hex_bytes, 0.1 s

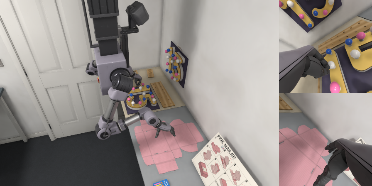R 157 1118 904, 3 99 -11, 94 0 33, 96, tips 15 -12 123, 26 105 124, 5 106 125, -16 106 122, -40 102 103. L -37 1168 1568, -4 100 1, -87 -3 -49, 0, tips 14 -41 125, 21 -51 125, 5 -50 125, -11 -40 64, -27 -38 58. Base. Camera 2082, -1 63 78, 100 2 0

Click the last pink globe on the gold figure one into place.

8008008008008008000008008008008008008008008008008008008008008008007DB88B8197D67E4801FFF8087C37E57FA8237F38008187EB8008017F2800800800800800800
